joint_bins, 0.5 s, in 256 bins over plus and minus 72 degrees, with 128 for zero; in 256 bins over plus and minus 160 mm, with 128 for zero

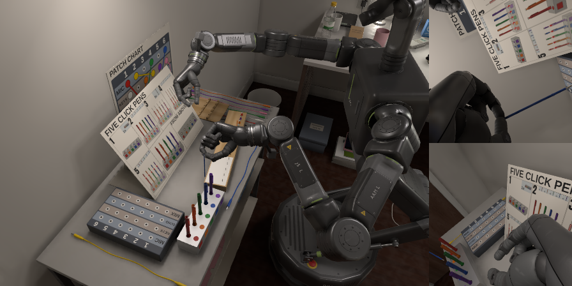R joints 96 9 -74 46 120 -59 28, 629 92 1058, -44 72 -53, 89 42 -17, 4, tips 15 33 124, 16 61 125, 6 43 75, -10 40 66, -21 39 60. L joints 59 59 -40 127 18 -73 -20, 557 323 1055, 69 66 -29, -69 72 0, 0, tips 18 -39 107, 19 -52 108, 6 -45 65, -10 -43 57, -22 -41 52. Torso joints 228. Base. Camera 441 916 1695, 10 -71 -70, -99 -14 0

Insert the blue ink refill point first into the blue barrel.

128 128 128 128 128 128 128 11 128 128 128 128 128 128 128 128 128 128 128 128 128 128 128 128 129 125 128 125 129 130 0 128 128 128 128 128 128 128 128 128 128 128 128 128 128 128 128 128 128 128
